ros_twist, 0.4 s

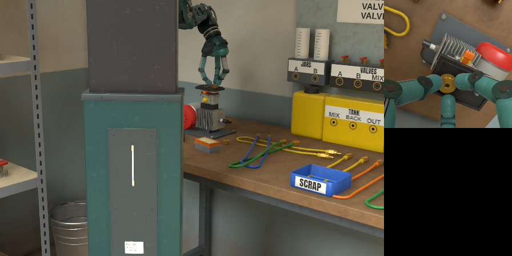R 535 -202 195, 0 0 -100, 69 73 0, 19, tips 0 -17 151, 16 9 152, -16 9 151. Base. Camera -1410 -169 505, 97 2 -24, 3 -100 1

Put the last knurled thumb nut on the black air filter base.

twist: {linear: {x: -0.025, y: -0.008, z: 0.063}, angular: {x: -0.12, y: -0.28, z: -0.02}}
gripper: {position: 0.029}
thumb: {thumb_x: 0.000, thumb_y: 0.003, thumb_z: -0.001}
index: {index_x: 0.000, index_y: 0.000, index_z: 0.000}
middle: {middle_x: 0.000, middle_y: 0.000, middle_z: -0.001}
cmd_vel: {linear: {x: 0.000, y: 0.000}, angular: {z: 0.000}}
